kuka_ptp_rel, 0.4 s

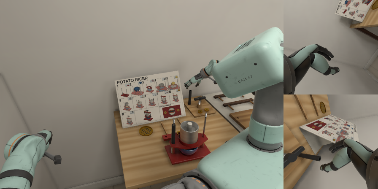R joints 61 65 -43 52 -88 64 71, 659 -447 165, 49 -20 -85, 38 93 0, 53, tips 12 6 105, 18 72 106, 3 72 105. L joints 14 93 1 106 94 -47 5, 521 441 271, 40 17 -90, -84 47 -28, 34, tips 12 -16 104, 18 -63 105, 4 -63 105. Torso joints 260. Base. Camera -83 376 745, 75 -44 -50, -54 -84 -7

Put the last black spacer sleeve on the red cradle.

R: PTP_REL {A1 -1.12, A2 -0.68, A3 0.13, A4 -0.12, A5 -0.51, A6 -3.06, A7 3.03}
R: GRIP(53.6)
L: PTP_REL {A1 0.18, A2 -0.04, A3 -0.15, A4 -0.03, A5 -0.03, A6 -0.06, A7 0.03}
